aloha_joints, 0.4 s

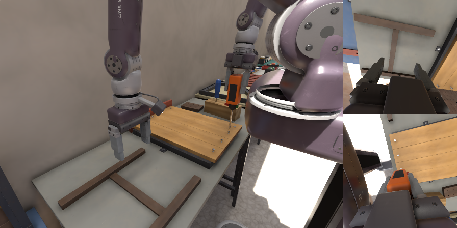R joints -17 -13 37 137 37 19 -106, 236 -90 234, 0 20 -98, 100 -3 0, 46. L joints 17 42 2 125 1 10 -19, 376 285 134, 1 0 -100, -1 -100 0, 84. Torso joints 789. Base. Camera 59 528 406, 55 -72 -41, -80 -60 -1
[0.298, 0.741, 0.039, 2.176, 0.021, 0.178, -0.323, 0.89, -0.300, -0.218, 0.640, 2.391, 0.638, 0.327, -1.849, 0.49, 0.789, 0.000, 0.000, 0.000]

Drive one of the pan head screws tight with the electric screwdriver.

[0.298, 0.743, 0.039, 2.174, 0.021, 0.178, -0.324, 0.89, -0.290, -0.218, 0.673, 2.375, 0.669, 0.313, -1.890, 0.38, 0.789, 0.000, 0.000, 0.000]
